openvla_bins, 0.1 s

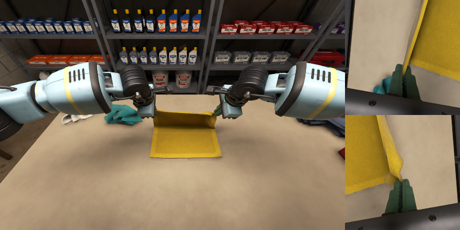R 187 -11 558, -13 36 92, -1 -93 36, 3. L -75 -13 556, 13 36 92, 0 93 -36, 3. Base. Head 0 46. Camera 1339, 0 -70 -72

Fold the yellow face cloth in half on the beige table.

128 135 123 134 128 127 0 128 136 123 134 129 127 12 128 128 128 128 128
